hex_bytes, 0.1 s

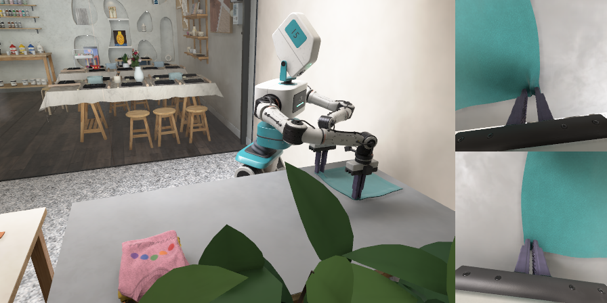R 568 683 1140, 0 100 0, 95 0 32, 7. L 477 683 1392, 0 100 0, -95 0 -32, 19. Base. Camera 1478, 0 38 92, 100 0 0

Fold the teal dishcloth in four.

800800800800800800F7480C7FC800800800800E37800800800
